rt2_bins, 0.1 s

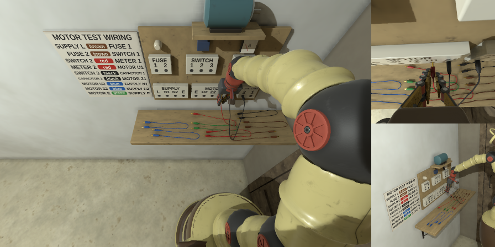R 604 -28 175, 35 0 -94, -4 -100 -1, 12. Base. Camera 49 189 742, 59 -3 -81, -4 -100 0

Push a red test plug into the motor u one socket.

0 129 128 129 128 128 128 254 128 128 128
